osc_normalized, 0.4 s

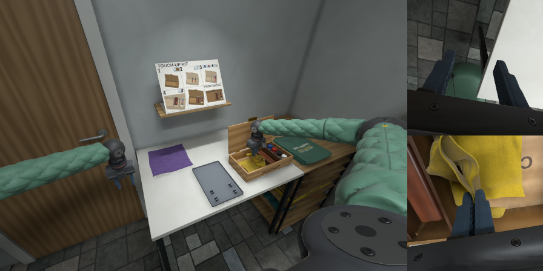R 631 -809 102, -1 -8 -100, 15 98 -8, 3. L 787 -64 163, 0 0 -100, -18 -98 0, 50. Base. Head -35 32. Camera 137 -59 781, 69 -48 -54, -57 -82 0

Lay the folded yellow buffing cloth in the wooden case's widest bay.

[0.011, 0.147, -0.145, -0.093, 0.013, 0.002, 0.99, 0.000, 0.000, 0.000, 0.000, 0.000, 0.000, 0.08, 0.000, 0.000, 0.000, 0.000, 0.000]
